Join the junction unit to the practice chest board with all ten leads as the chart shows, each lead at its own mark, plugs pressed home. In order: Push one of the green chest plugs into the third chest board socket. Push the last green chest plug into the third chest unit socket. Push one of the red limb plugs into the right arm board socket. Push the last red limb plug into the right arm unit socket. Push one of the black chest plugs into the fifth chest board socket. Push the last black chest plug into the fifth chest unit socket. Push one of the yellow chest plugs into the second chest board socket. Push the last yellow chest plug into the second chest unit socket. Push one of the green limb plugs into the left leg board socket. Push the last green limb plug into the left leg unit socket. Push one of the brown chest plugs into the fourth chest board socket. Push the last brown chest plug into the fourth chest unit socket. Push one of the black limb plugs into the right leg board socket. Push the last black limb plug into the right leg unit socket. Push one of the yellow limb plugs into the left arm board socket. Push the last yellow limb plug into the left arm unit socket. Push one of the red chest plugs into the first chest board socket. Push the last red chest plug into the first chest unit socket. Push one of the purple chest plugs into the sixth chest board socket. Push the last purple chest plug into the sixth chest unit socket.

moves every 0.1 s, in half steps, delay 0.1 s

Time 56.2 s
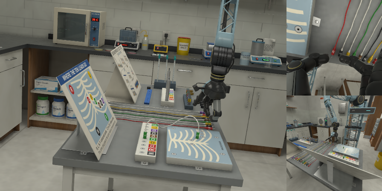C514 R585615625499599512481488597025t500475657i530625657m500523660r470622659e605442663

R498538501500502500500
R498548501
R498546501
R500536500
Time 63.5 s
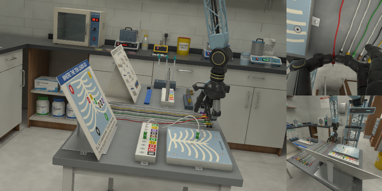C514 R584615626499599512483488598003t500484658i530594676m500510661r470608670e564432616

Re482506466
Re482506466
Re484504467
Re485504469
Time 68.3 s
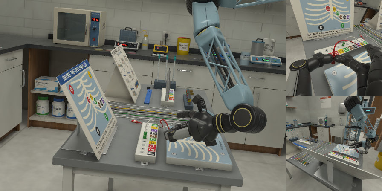C514 R533603532427541555555488582002t500485658i530595676m500510661r470608670e550490567

hold
hold
R503518510502500499500e499498481
R507536517503500498500e499500461
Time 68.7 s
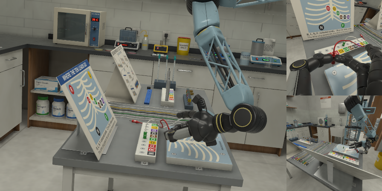C514 R533604532427541555555488583002t500485658i530595676m500510661r470608670e550490566

R511546512e500504446
R510542500502500499500e502506442
R505532496e502504449
R502520499e502498462
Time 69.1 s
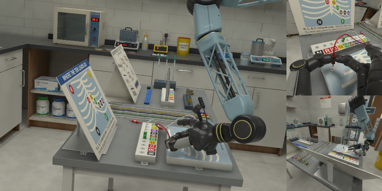C514 R535612534427540555555486583002t500485658i530595676m500510661r470608670e550490557

R500514500e500494470
R500510500e500492473
R502508499
R504506499
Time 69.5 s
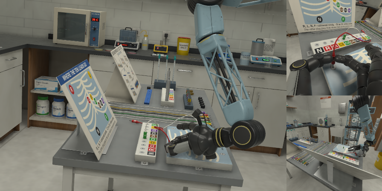C514 R535615534427540555555486582002t500485658i530595676m500510661r470608670e550490550

R506506498
R508504494
R512504493
R516504491
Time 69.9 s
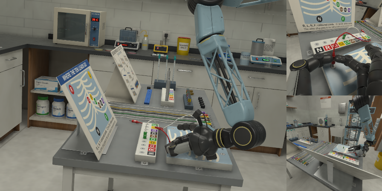C514 R535615534427540556555486582002t500485658i530595676m500510661r470608670e550490549

R516504491e503504483
R517504490e503500470
R517506490e502494466
R517506490e504496468
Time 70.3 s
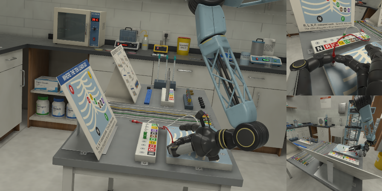C514 R537615533427539556555486582002t500485658i530595676m500510661r470608670e550490546

R514504492e502496479
hold
hold
hold
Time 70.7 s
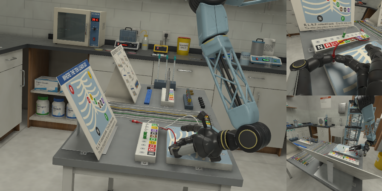C514 R538615532427539556555486582003t500484659i530595676m500511662r470608670e550489542

R502504499
R494504502
R494506502
R498508501
R503510500
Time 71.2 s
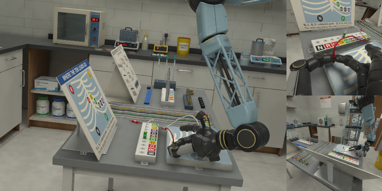C514 R537616533427540556555486582003t500485658i530595676m500511662r470608670e550488542

R507514502
R510516503
R510516503
R508512501
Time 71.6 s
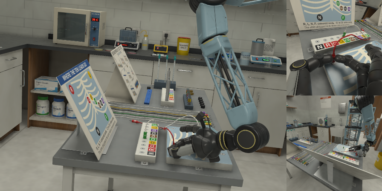C514 R537617533427540555555486582003t500485658i530595676m500511661r470608670e550489542

hold
hold
Rt500509495m500485491
Rt500501500m500499500
Rt500499500m500501500
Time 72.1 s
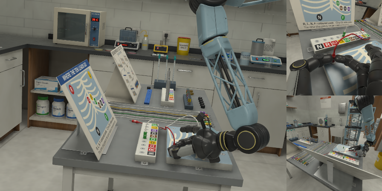C514 R538617533427540556555486582003t500484659i530595676m500510661r470608670e550490542

hold
R504506502498502501500t500499499m500501500
Rt500499499i500502499r500501499
Rt500495499i500506498m500506499r500504497
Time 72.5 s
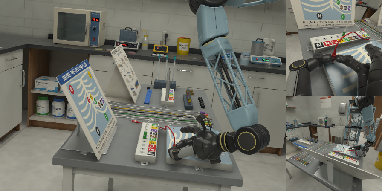C514 R538618533427540556555484582006t500483659i530595676m500512661r470607671e551490542

Rt500493499i500517491m500508499r500512491
Rt500496500i500520489m500506499r500513490
Rt500499500i500519488r500522482
Rt500501500i500513490r500515487
